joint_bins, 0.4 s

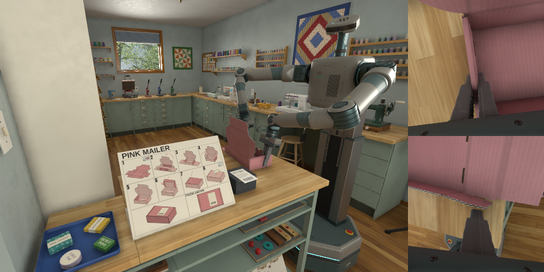R joints 93 58 -136 116 -95 30 56, 461 -277 36, 3 39 -92, -7 -92 -39, 0. L joints 70 15 -100 99 -125 77 87, 565 -9 25, 21 -2 -98, -7 -100 0, 8. Torso joints 818. Base. Camera 1344 823 544, -41 -86 -30, -90 44 -1

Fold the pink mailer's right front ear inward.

93 127 181 92 182 146 67 1 128 128 128 128 128 128 128 0 128 128 128 128
